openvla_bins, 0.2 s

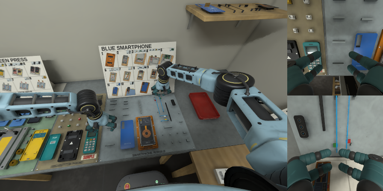R 116 -9 749, 0 60 80, -99 9 -7, 14, tips 18 -15 109, 19 15 109, -19 15 109, -19 -15 109. L -198 164 548, 0 64 77, 99 -9 7, 60, tips 19 38 120, 19 -38 120, -19 -38 120, -19 38 120. Base. Head -8 50. Camera 600, 0 -64 -77

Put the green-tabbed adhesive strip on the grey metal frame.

128 129 130 128 128 128 32 128 128 128 128 128 128 128 128 128 128 128 128 128 128 128 128 128 128 137 128 128 128 128 128 128 128 128 128 128 128 128 128 128 128 128 128
